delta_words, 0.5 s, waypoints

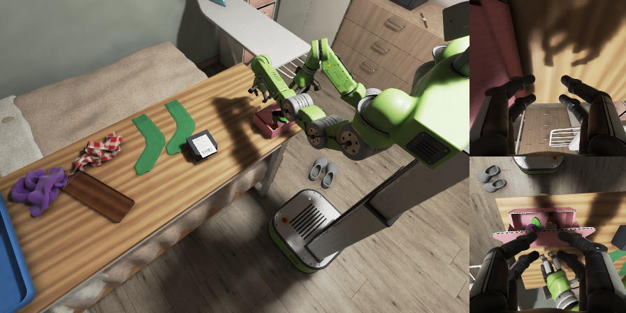R 327 817 858, -14 99 3, -79 -9 -61, 31, tips 18 -24 146, 18 24 146, -18 23 147, -18 -23 147. L 208 966 1009, 19 96 21, -62 -5 79, 40, tips 18 28 147, 18 -28 147, -18 -28 147, -18 28 147. Base. Camera 1057, 5 85 53, 100 -5 0

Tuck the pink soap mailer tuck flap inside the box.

R right 37 down 68 near 50 tipaway 0 close 31t500519495i500475493m500474492r500525493 L right 10 down 23 near 11 cw 1 close 1t500500500i500501500m500500500r500500500 B500500500
